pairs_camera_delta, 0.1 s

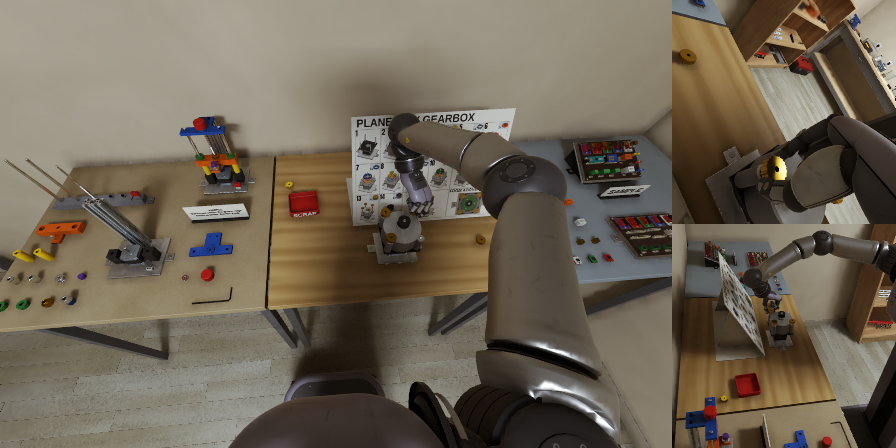R 199 -36 678, 0 55 84, 41 76 -50, 11, tips 14 24 105, 13 56 105, 6 37 53, -8 36 47. Base. Camera 670, 0 -55 -83

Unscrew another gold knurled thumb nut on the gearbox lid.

position x=+1 y=+0 z=-1 rotation rx=-0.3 ry=-21.6 rz=-32.5 grip=-11 thumb thumb_x=-1 thumb_y=+9 thumb_z=-2 index index_x=+1 index_y=-10 index_z=-3 middle middle_x=+0 middle_y=+1 middle_z=-1 ring ring_x=+0 ring_y=+0 ring_z=-1 | base forward=+0 left=+0 turn_left=+0.0
